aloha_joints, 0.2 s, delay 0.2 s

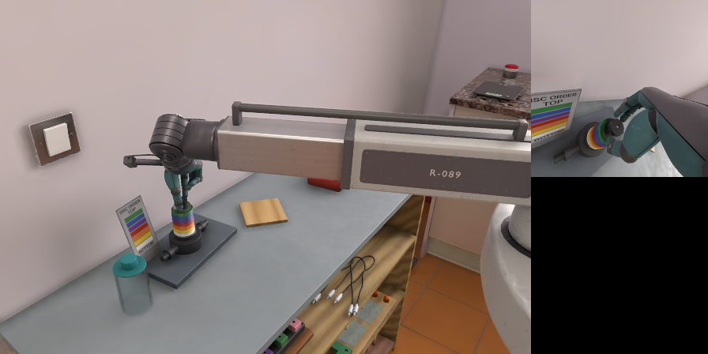R joints -5 90 197 -36 -80 76, 778 -38 1007, -1 0 -100, 38 -92 0, 37, tips 15 21 121, 24 73 123, 7 74 122, -9 32 78, -18 32 69. Torso joints 713. Base. Camera 328 713 1535, 27 -83 -48, -95 -31 -1
[-0.087, 1.563, 0.197, -0.623, -1.393, 1.324, 0.40, 0.015, 0.021, 0.121, 0.024, 0.073, 0.123, 0.007, 0.074, 0.122, -0.009, 0.032, 0.078, -0.018, 0.032, 0.069, 0.713, 0.000, 0.000, 0.000]

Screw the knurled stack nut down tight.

[0.032, 1.563, 0.138, -0.196, -0.951, 0.328, 0.40, 0.015, 0.021, 0.121, 0.024, 0.074, 0.123, 0.007, 0.073, 0.122, -0.009, 0.032, 0.077, -0.018, 0.032, 0.070, 0.713, 0.000, 0.000, 0.000]
